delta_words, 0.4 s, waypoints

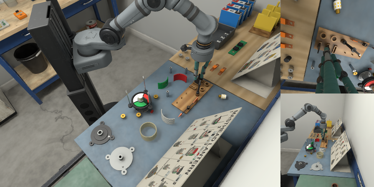R 219 748 681, 0 100 0, 26 0 -97, 23. Base. Camera 1667, -9 78 61, 99 12 0

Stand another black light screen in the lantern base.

R right 2 down 24 near 1 tipaway 0 B500500500
